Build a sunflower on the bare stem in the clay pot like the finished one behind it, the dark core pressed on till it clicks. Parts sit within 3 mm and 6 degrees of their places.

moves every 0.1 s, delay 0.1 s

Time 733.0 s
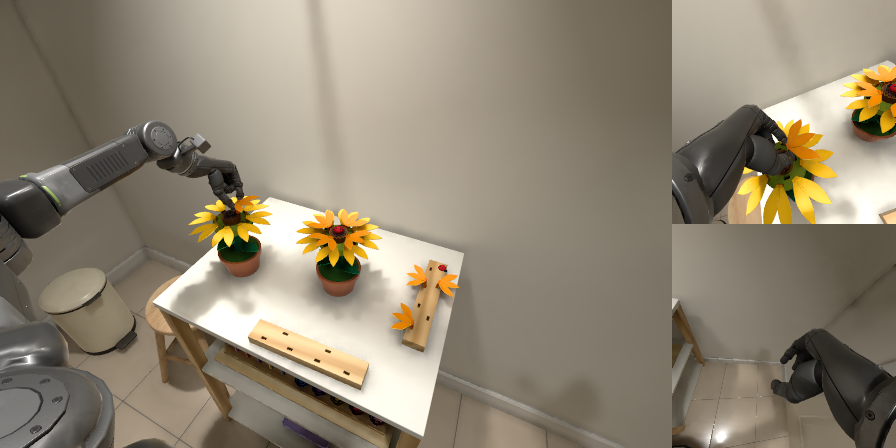C540 R633591293486598516576500566017t515525625i515569626m507544574r490541566l479539559e631574196 L442609404528595486462498408003t515468624i516443625m507456572r490459564l479461558e394560315 E530539

L500502499
hold
hold
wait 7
L502499499
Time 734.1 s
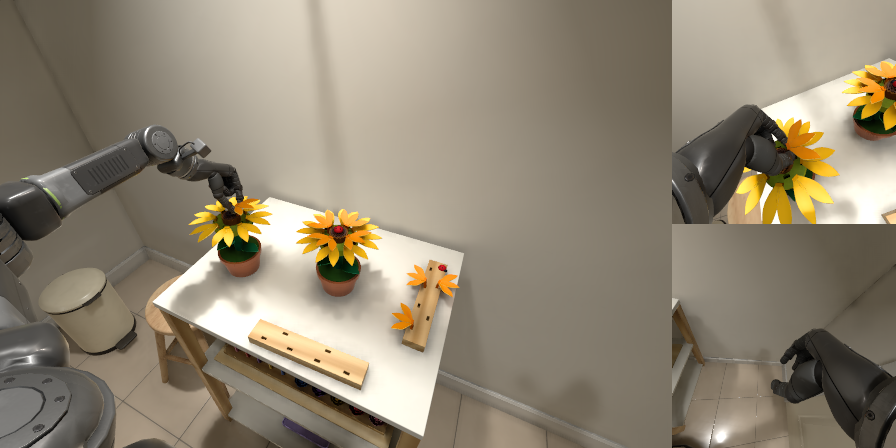C540 R633591293486598516576500566017t515525625i515569626m507544574r490541566l479539559e631574196 L441610404528595486462498407003t515468624i516443625m507456572r490459564l479461558e394561315 E530539

hold
L502499499
hold
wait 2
L501499498501499499500
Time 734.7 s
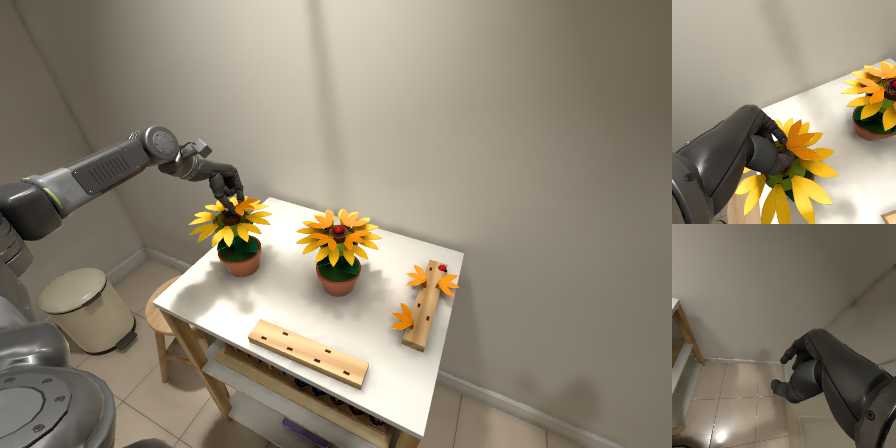C540 R633591293486598516576500566017t515525625i515569626m507544574r490541566l479539559e631574196 L442610404528595486462498407003t515468624i516443625m507456572r490459564l479461558e394561315 E530539

L501500497
L500503497501499500500
L500505498
L500506499
